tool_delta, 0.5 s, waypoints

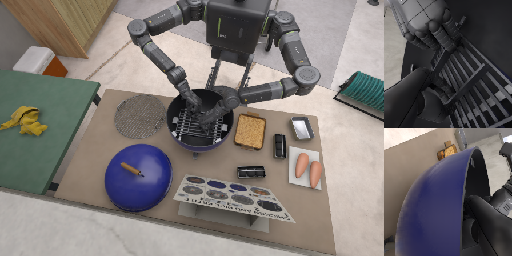R -25 856 520, -17 85 -49, 97 7 -22, 3, tips 15 36 124, 24 54 125, 7 54 126, -10 43 56, -22 42 51. L 55 857 421, 3 90 -44, 99 -10 -14, 3, tips 15 -36 124, 25 -54 125, 6 -54 126, -10 -43 56, -22 -41 51. Base. Camera 973, -3 89 45, 100 3 0

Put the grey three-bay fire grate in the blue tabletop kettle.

R500500500501501501518t500493500i500510501m500511500r500497508l500497506 L500500500502500500519t500507500i499487500m500489500r500502508l500502506 B500500500
